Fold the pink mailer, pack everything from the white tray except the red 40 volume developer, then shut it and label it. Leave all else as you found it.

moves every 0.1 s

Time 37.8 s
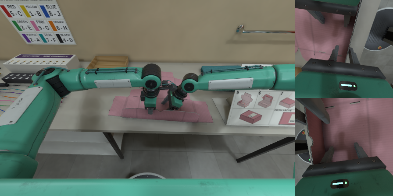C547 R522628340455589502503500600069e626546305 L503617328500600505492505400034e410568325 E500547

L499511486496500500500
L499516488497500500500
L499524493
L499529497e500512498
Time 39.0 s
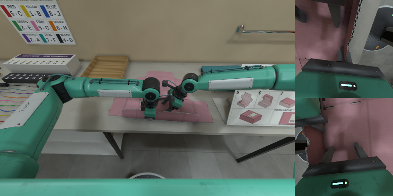C547 R522628340455590502503500600069e626546305 L502629323500600500492500400002e409575324 E500547

hold
hold
L500505500
L500508500
L500509500
L500510500
L500511500
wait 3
R500503496
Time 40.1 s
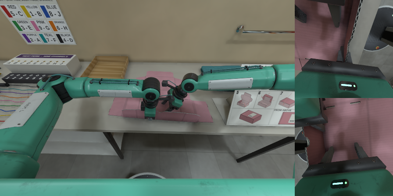C547 R522628341456590502503500600069e626547305 L502629324500600501492501400002e410575324 E500547

R503496496
R516483498e513492487
R529470501500501500500e523487476
R539468500498508499500e527487469
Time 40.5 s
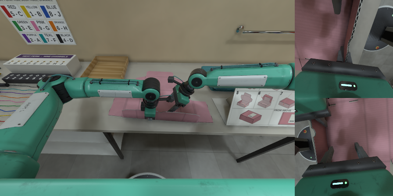C547 R530621340456590502505500600071e631544300 L502630324500600501492501400002e410575324 E500547

R541471495495517497496e527488466
R539474488491528495500e524486466
R536477482488537494481e519484468
R533479478486542494500e517485469
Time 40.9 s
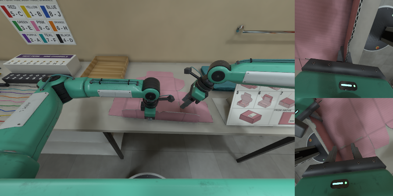C547 R544611335463593507540510591047e642538285 L502629324500600501492501400002e409575324 E500547

R531482475486543493479e515488471
R528488469486543493500e513492473
R523494464486543493481e510493477
R518503463486544493500e506498485
